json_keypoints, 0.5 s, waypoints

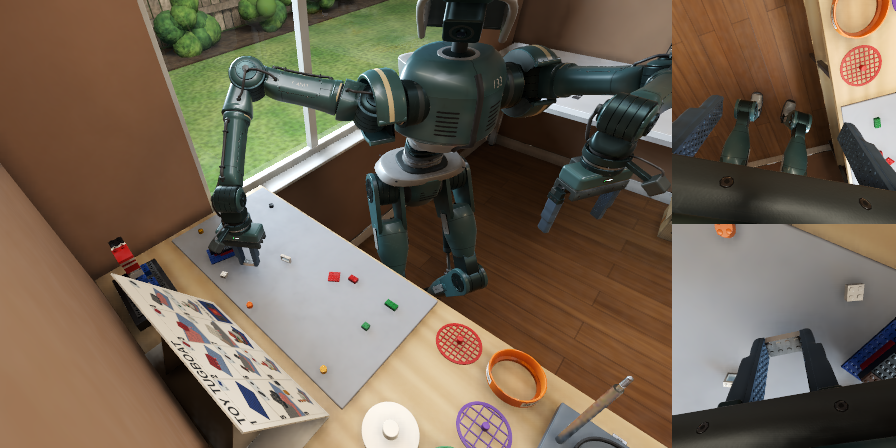R 151 -610 64, 3 2 -100, -46 -89 -3, 31. L 475 21 310, 0 0 -100, 0 -100 0, 110. Base. Camera 851 -540 797, -71 18 -68, 28 96 -4
{"right": {"points": [147.3, -612.1, 183.7, 162.5, -587.8, 64.5, 139.0, -632.7, 63.1]}, "left": {"points": [475.0, 20.7, 430.4, 475.1, -44.3, 310.4, 475.0, 85.7, 310.4]}, "base": [0.0, 0.0, 0.000]}

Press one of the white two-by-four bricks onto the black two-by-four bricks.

{"right": {"points": [64.3, -649.0, 189.6, 82.2, -645.9, 70.5, 63.6, -656.3, 69.4]}, "left": {"points": [475.1, 20.7, 430.4, 475.2, -44.3, 310.4, 475.1, 85.7, 310.4]}, "base": [0.0, -0.1, 0.000]}
